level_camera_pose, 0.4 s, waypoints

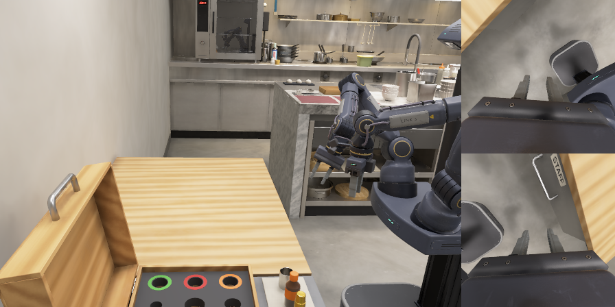R 368 589 1414, -37 93 0, -88 -35 33, 38. L 412 503 1113, 0 100 0, 59 0 81, 34. Base. Camera 1485, 1 33 94, 100 -3 0
R592647604463593500412465533038 L603626528500600500559500581034 B500500500

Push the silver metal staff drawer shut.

R598639609474597498413478544038 L603626528500600500560500580034 B499500500
